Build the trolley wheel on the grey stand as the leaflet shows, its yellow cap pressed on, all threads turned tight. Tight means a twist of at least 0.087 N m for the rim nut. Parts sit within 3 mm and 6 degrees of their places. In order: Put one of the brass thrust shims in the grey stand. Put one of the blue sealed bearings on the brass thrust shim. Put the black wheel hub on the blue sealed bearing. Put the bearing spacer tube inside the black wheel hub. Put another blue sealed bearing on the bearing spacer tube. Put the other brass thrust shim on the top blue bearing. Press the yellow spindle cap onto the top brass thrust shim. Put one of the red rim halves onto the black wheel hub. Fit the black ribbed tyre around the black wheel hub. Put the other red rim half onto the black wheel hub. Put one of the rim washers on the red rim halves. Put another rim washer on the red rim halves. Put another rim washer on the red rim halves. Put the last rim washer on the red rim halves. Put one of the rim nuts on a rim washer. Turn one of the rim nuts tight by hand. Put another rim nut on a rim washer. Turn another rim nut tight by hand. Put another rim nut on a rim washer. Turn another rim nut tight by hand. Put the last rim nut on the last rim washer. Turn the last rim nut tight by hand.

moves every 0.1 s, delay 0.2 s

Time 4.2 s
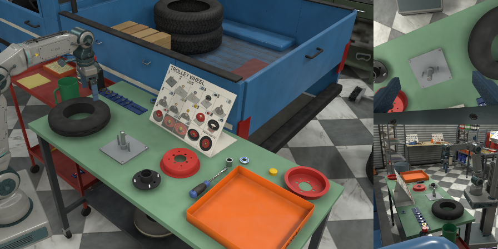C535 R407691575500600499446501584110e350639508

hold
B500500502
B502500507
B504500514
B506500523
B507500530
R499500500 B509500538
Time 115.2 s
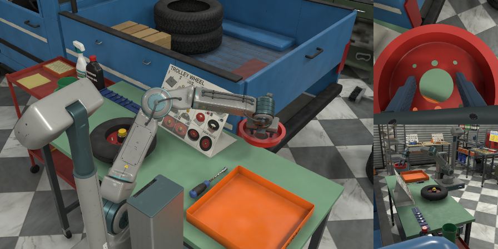C535 R570715544513582555597499477061e474657508

R427508522500483501500e458480487
R427508522500483501500
R428508522500484500500
R428507521500484500500
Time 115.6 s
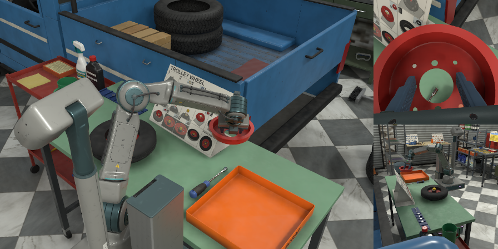C535 R541719553500582557600499500061e457649502

R428507521500484501500
R429507521500484501500
R429507521500484500500
R429506520500484500500
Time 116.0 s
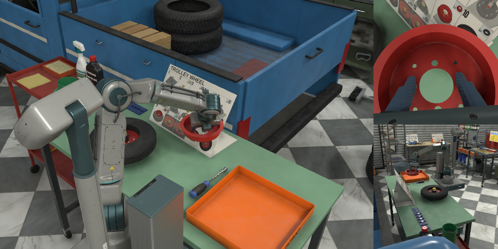C535 R508723563487582555597499525061e446643491

R429506520500484501500e486495485
R430506520500484501500
R430506521501484500500
R430506520501484500500
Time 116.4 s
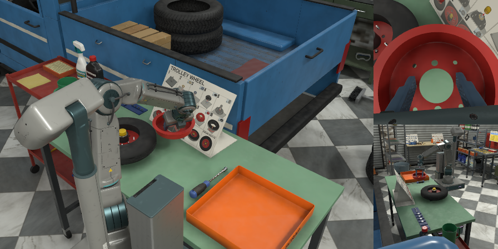C535 R483726570476583551590499543061e440640484

R431507520500484501500
R431508520500484501500
R433510519500485500500
R440512517501487500500
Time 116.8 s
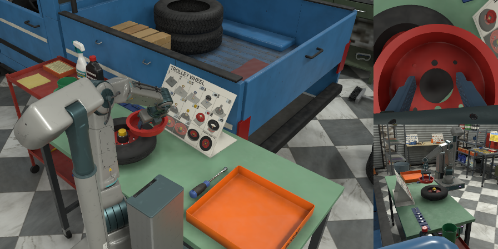C535 R451730579464582543576500565061e434641485

R450515514500489501500
R467518509500492501500
R483520505
R495517501501499500500
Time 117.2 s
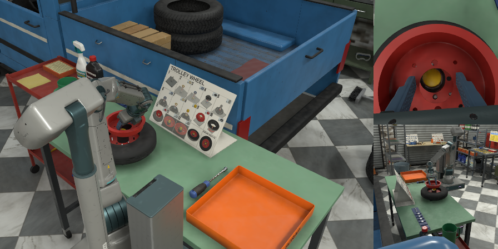C535 R433738584458582538566500575061e428644491

R500513500
R501506499
R501501499500500500500
hold
